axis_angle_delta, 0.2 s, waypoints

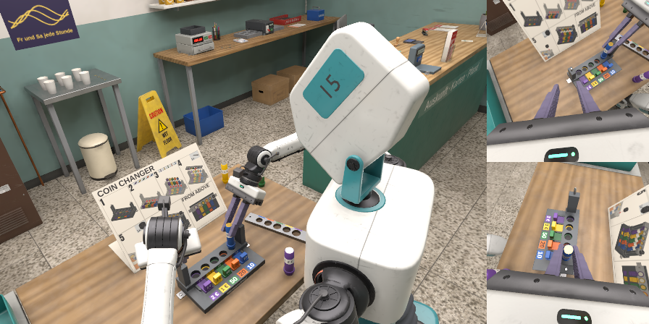R 462 -46 120, 16 57 -80, 96 -27 0, 23. L 450 213 242, 42 -35 -84, -65 -76 0, 44. Base. Camera -29 600 878, 46 -71 -53, -86 -51 -6

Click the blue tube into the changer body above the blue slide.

right position: 0.0 0.0 -0.5; gripper: 0.0
left position: 0.0 0.0 0.0
base: 0.0 0.0 0.0
